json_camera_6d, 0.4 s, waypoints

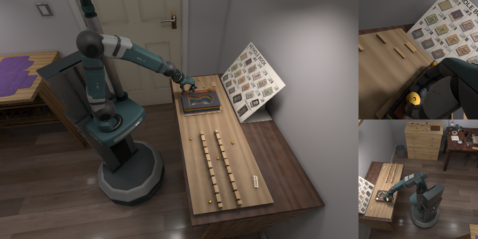R 51 -174 1081, 0 57 82, 96 -24 17, 19, tips 16 30 123, 23 63 124, 6 66 123. Base. Camera 811, -2 -63 -77
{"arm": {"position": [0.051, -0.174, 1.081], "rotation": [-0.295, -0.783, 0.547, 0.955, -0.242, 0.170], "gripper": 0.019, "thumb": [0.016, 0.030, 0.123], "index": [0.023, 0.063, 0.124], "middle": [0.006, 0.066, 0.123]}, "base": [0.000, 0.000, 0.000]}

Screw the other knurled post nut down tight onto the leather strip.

{"arm": {"position": [0.052, -0.174, 1.083], "rotation": [-0.442, -0.665, 0.602, 0.896, -0.355, 0.265], "gripper": 0.035, "thumb": [0.015, 0.020, 0.125], "index": [0.024, 0.070, 0.126], "middle": [0.006, 0.070, 0.126]}, "base": [0.000, 0.000, 0.000]}
